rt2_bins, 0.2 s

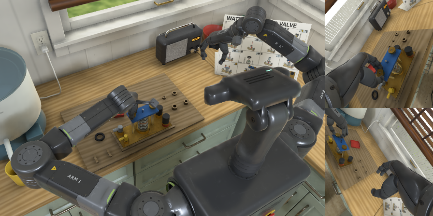R 458 -292 302, 0 -1 -100, 85 52 0, 52, tips 15 13 124, 24 80 125, 6 81 125, -10 40 66, -22 39 60. L 466 56 151, 1 -1 -100, -84 54 -1, 19, tips 14 -29 124, 24 -63 125, 7 -64 125, -10 -40 59, -21 -39 53. Base. Camera -178 337 994, 55 -36 -75, -50 -87 5

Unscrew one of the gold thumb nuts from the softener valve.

0 128 128 128 128 128 128 116 128 128 128 128 128 128 128 128 128 128 128 128 128 128 128 128 128 128 128 128 162 244 128 128 128 128 128 128 128 128 128 128 128 128 128 127 127 128 128 128
